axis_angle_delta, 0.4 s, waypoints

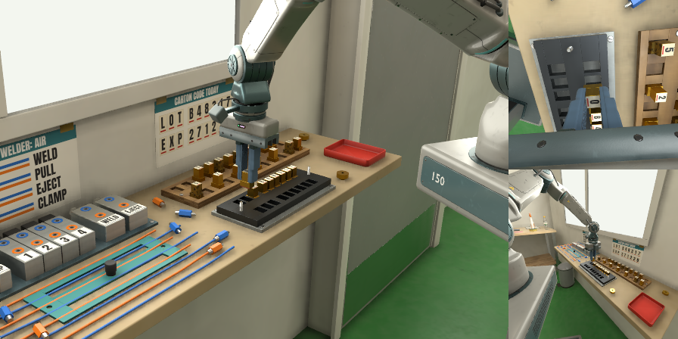R 423 -328 835, 0 0 -100, 48 -88 0, 15. Base. Camera 930 763 1329, -40 -84 -37, -91 42 3

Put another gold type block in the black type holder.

position: 0.0 0.0 -2.2; rotation: 0.84 -0.55 0.00 0.5; gripper: 0.0
base: 0.0 0.0 0.0
